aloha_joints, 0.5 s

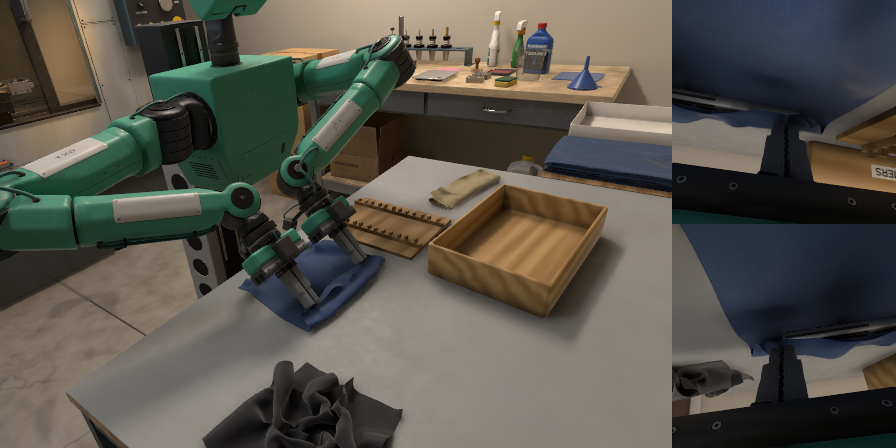R joints 82 85 -98 139 -147 64 -104, 494 -375 32, 69 -8 -71, 11 99 -1, 2. L joints 105 -16 -113 97 57 -77 117, 514 -218 34, 70 -8 -71, 11 99 -1, 2. Torso joints 501. Base. Camera 858 -877 514, -45 76 -48, 87 48 -6
[1.832, -0.278, -1.970, 1.685, 0.994, -1.344, 2.044, 0.02, 1.432, 1.476, -1.710, 2.432, -2.558, 1.118, -1.814, 0.02, 0.501, 0.000, 0.000, 0.000]

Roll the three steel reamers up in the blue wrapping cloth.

[1.787, -0.269, -1.947, 1.707, 0.950, -1.392, 2.053, 0.16, 1.416, 1.490, -1.721, 2.452, -2.589, 1.114, -1.796, 0.11, 0.501, 0.000, 0.000, 0.000]
